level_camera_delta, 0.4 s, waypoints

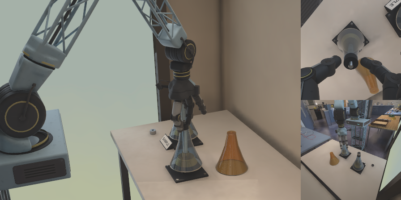R 76 696 1550, 0 100 0, 49 0 87, 42, tips 0 -33 175, 30 110 168, 0 32 178, -30 115 165. Base. Camera 902, -2 36 93, 100 7 0

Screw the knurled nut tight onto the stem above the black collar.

R495465516500491500502t500499501i500513490m500500500r500510492 B500500500
